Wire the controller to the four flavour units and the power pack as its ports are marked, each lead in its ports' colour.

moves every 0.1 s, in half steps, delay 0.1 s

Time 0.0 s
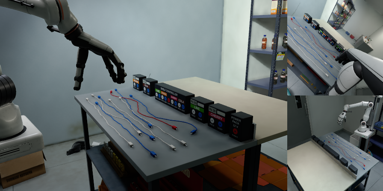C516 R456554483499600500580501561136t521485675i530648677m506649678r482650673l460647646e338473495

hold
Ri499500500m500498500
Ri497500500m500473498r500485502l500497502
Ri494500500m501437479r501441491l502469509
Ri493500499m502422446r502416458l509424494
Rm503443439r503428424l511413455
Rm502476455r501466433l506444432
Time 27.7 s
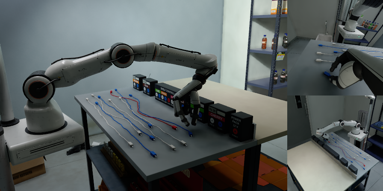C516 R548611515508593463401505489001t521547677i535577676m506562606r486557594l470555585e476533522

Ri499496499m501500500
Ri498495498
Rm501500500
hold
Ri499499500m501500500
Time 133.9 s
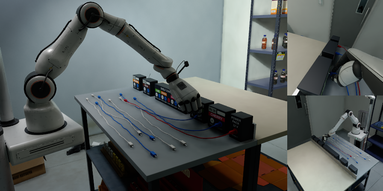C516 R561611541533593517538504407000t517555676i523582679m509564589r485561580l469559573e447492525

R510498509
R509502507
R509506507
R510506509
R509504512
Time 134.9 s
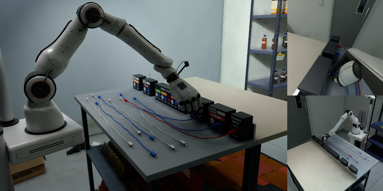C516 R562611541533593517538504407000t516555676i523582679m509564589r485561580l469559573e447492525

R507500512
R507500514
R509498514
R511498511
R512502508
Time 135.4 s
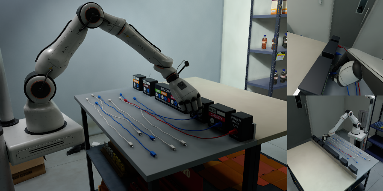C516 R562611541533593517537504407000t516555676i523582679m509564589r485561580l469559573e447492525

R512506508
R511506511
R509506514
R507504514
R509502512
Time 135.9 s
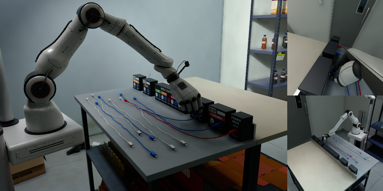C516 R562611541533593517537504407000t515556675i523582679m509564589r485561580l469559573e447492525

hold
hold
R504500505t506512496i502483494
R497500499t502504499i501494498
R497500499t499500500i500501500
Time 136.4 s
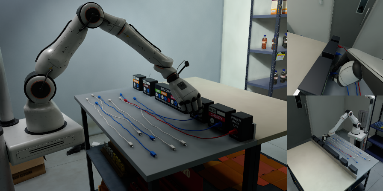C516 R562611541533593518538504408000t516554676i523582679m509564589r485561580l469559573e447492525

R498500501t499500500i500502500
R491500499500500500500t500499500i500502500
R483500494t501498500i500502500
R478500491500502500500t501495500i499504500m500499502r500499502l500499502
R478500491t503495500i499502499m500501506r500498506l500500504
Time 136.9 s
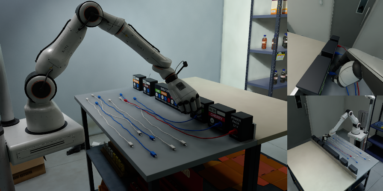C516 R559611540533593518538504407002t516552676i523586679m509563590r485560580l468559573e445490524

R483504496t504496500i499500499m500499506r500498505l501497507
R490508497t504498500m500499510r500498509l501499504
Rm500499508l502498506
Rt502500501i500499500m499501505r500499507l501499505
Rm499500503r500500503l501498504
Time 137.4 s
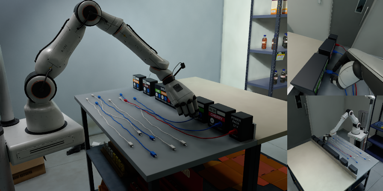C516 R557613540533593518537504407005t520548676i522586678m509562602r486557591l470556582e444490524

Rm500500503r500500502l500500502
R497500499t501503500i500497500m500499504r500500501l501500502
R495502498t500506500i500495500
R494504496i500495500
R495502498t500505500i501495500
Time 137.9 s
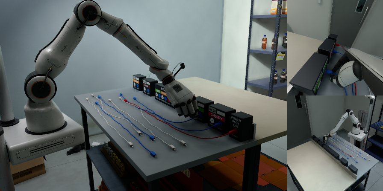C516 R556613539533593518538504407000t521552677i522582678m509562606r486557594l470556585e444490524

Rt500505500i501494500
Rt500505500i500499500
Rt500503499
Rt501508497i501490497m500500498r500500499l500500499
Rt502514495i503483495m500499495r500500496l500500496
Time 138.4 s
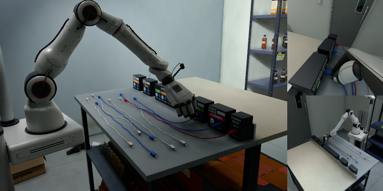C516 R556614539533593518537504407000t521556677i523581679m509562606r486557594l470556585e444490524

Rt501510497i502487496l501501496
Rt501507498i501492497m500500495r500500496l501501496
R502496499m500500495r500500496l501501496
R504492500r500501496
R506492504i501492498m500501496r500501496l500501497
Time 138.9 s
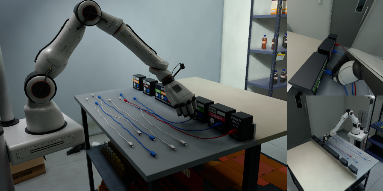C516 R556613539533593518537504407000t520557676i523578678m509561597r486557587l470557578e444490524

R507492506m500501498r500502498
R509494507t502506498m500501500
R512494508t503507498r500501500l501500501
R513496512t503508498i502490497
R514494514t504509497i502489496
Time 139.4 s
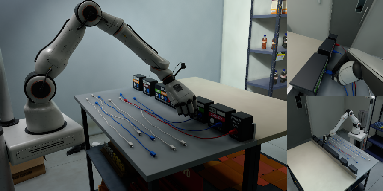C516 R557613539532593517537504407000t518558676i523579679m509563596r486559585l470558577e445490524

R512492515i502487496m500500499
R515492511t504510497i502486495r500500499l500500499
R517492511t504510497i503484495m500500498r500500498
R519494510t505511497i503483494m500500498l500500498
R519496510t505512497i503482494m500500498r499501498
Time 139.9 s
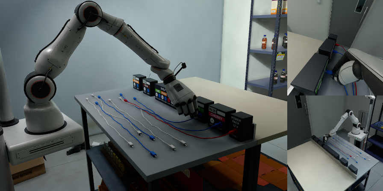C516 R557613540532593517536504407000t518560675i523580679m509563595r486559584l469558577e445491525

R518498515
R517498517t506513496i504480493m500500498r499501498l500501498
R517496517t506514495i504478492m500501497r500501498
R519494516t506515495i504477492r500501498
hold
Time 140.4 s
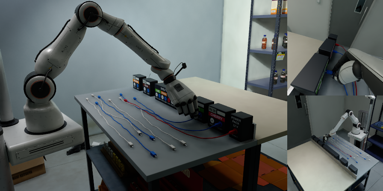C516 R557613540532593516536504407000t517561675i522580679m509564592r486560581l469559574e446491525

Rt506515494i504476491m500500498r500501498l501501499
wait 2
R518494519
R517494522
R518492519
R521492516
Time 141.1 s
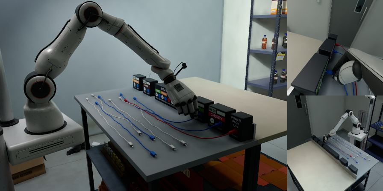C516 R557613540532593516535504407000t517562675i522581680m509564590r486561580l469560573e446491525

R522494513
R523496515
R522498518
R520498520
hold
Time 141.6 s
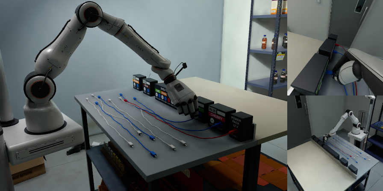C516 R558613540532593516535504407000t516562675i522580679m509564590r486561580l469560573e446492525

R520494520
hold
hold
R507496506m500500499l500500499
R494498496t506508498i503483494m500499502r500499502l501499502
R492500496t505496500i501496497m500498509r500496505l502497507
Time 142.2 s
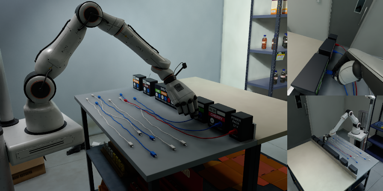C516 R557613540532593517536504407000t517562675i523580679m509564590r486561580l469560573e445491525

R496502500t503488501i499505499m500499510r500497512l501498507
R498506501t503487501i499507499m500499507r500498510l500498505
R498508501t503487502i499508500m500500503l500499502
Rt501494501i499505501m500500503r500500503l500500502
Rt500499500i500501500m500500503r500500502l500500502
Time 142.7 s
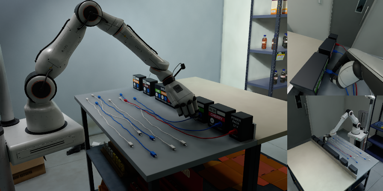C516 R557614540533593518537504407006t522546677i522585678m509562600r486557592l469556580e445490524

R497498499t499502500i500499500m500500503l500500502
Rm500500503l500500502
Rt500503500i500498500m500500503l501499503
Rt500506500i500496501
R497498499
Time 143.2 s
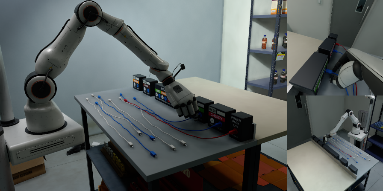C516 R557614540533593518537504407004t521548677i522585678m509562605r486557594l470556584e445490524

Rt500505500i501495500
Rt500505500i501493500
Rt500505500i501493500
Rt500505500i500499500
Rt500505499i501492498
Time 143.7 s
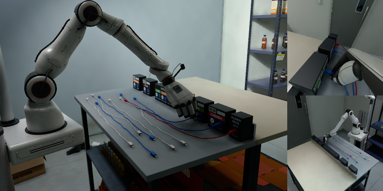C516 R557614539533593518537504407000t521555677i523579680m509562605r486557594l470555585e445490524

Rt501513496i503484495m500500496r500501497l500501497
Rt502519493i504477492m500499495r500500496l501500496
Rr500500496l501501496
Rt501520493i503478492m500500495r500500496l501501496
Rt502520493i504477492m500500495r500500496l501501496
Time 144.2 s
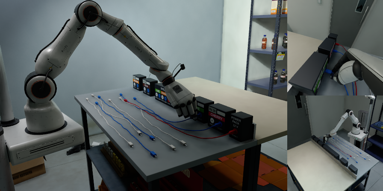C516 R556614539533593518537504407000t522557677i523577679m509561601r486557590l470556581e445490524

Rr500500496
Rt502519493i504479492m500500496r500501496l500501497
Rt501522492i501476491m500500496r500501496l500501497
R503494503m500500496r499501496l500501497
Ri503476491m500501496r499501496l500501497
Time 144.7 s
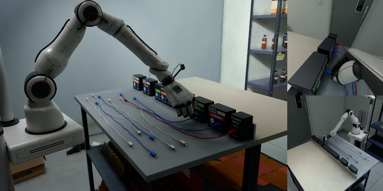C516 R557614539533593518537504407000t521557677i523576679m509562593r486558584l470558575e445490524

R503492503t502520493i504479492
R506492504t502522492i504477491m500502498r500502498l500501498
R507492508m500502498l500501499
R510492509r500502499
R512490510r499502499
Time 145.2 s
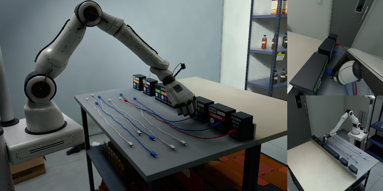C516 R557614540533593517537504407000t520558677i523577679m509564589r486560580l469560572e445491525

R513492512
R511492513
R511492513
R513490512
R517490511
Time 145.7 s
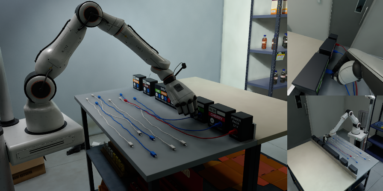C516 R557613540532593517536504407000t520559676i523578680m509564589r485561579l469560572e446491525

R519492510
R521492509
R519490512
R518490515
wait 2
R507494506t504517494i504477492m500499502r500500501l501499501
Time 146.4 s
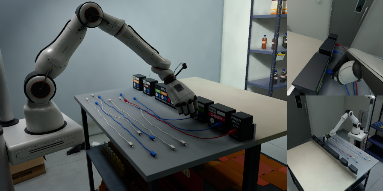C516 R558613540532593516536504407000t519559676i523578680m509564589r485561579l469560572e446492525

R497498499t503505497i502490496m500497505r501497504l502497504
R497500499t502493500i500503498m500499509r500499507l501498506
Rt501488500i498512500m500499509r500498508l501498507
Rt501488501i499511499l500499505
R500492500t500492501m499500503r500500503
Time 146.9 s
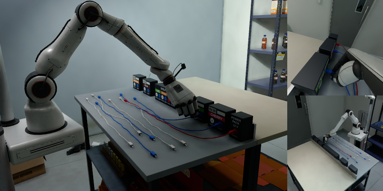C516 R557614540533593517537504407000t521553676i523581678m509563597r486559586l469557578e445491525

R505482502t500498500i500501499m499500503r500500503l500500502
R508466505i500499500m500500503r500500503l500500502
R497458499500508500500t500501500m500500503r500500503l501500502
R484456487500516500500m500500503r500499502l501500502
R476460477500526500500i500499500r500499502l501500502
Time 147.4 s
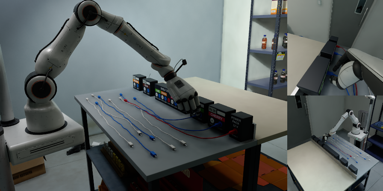C516 R558607540534593516534504406007t521546677i522587678m509562603r486558592l469556583e442488524

R472464470500534500500m500500502l500499502
R471472468500536500500
R472478466501538502500
R474484465501538502500
R476488464500538500500l501500500
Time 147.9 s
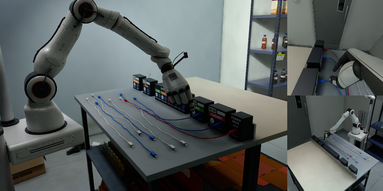C516 R551598532538593505502505400007t521546677i522587678m509562605r486557593l469555585e441487523

R475494462500538500500
R478496463499538503500
R478498463499538503500
R479500465500538500500
R480502465500538500500
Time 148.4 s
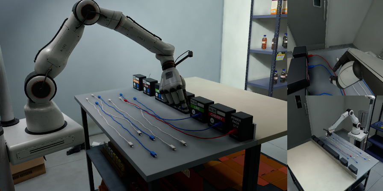C516 R545597522537593492468505405007t521546677i522587678m509562605r486557593l470555585e444490523

R482504464500540500500
R482506464501538502500
R480506463501538502500
R482506462500536500500
R484510463498536501500
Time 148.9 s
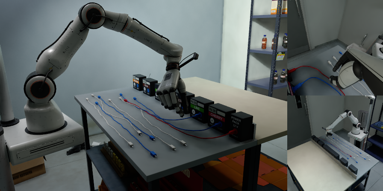C516 R540598512532593480436505423007t521546677i522587678m509562605r486557593l470555585e450494521

R485512461498538501500
R485516459500538500500
R486520456500536500500
R488524456501534502500
R494528460500528500500
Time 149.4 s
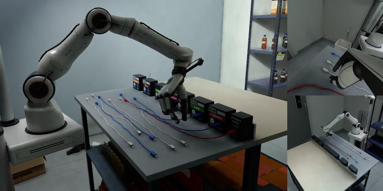C516 R536603500522592469413504450007t521546677i522587678m509562605r486557593l470555585e458500517

R497530465500522500500
R499526475500512500500
R502520482
R501510491
hold
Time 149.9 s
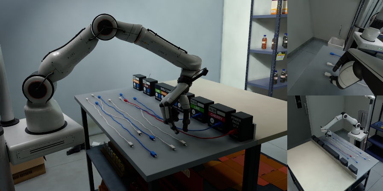C516 R535610493518593466407504462007t521546677i522587678m509562605r486557593l470555585e462504514

hold
hold
hold
R496498501
hold
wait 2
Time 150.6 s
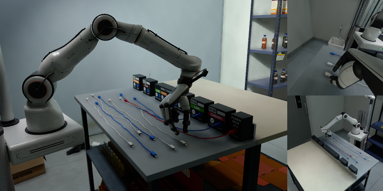C516 R535610493518593467408504462007t521546677i522587678m509562605r486557593l470555585e462504514

R499504492
R501512485
R501520480
R501526480
R498528484
R498524490
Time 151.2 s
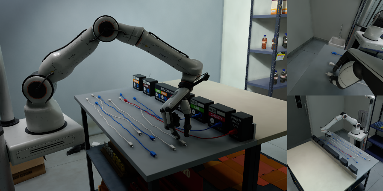C516 R536615489518593467408504462007t521546677i522587678m509562605r486557593l470555585e464507513

R499516496
R497512499
R497506499
hold
hold
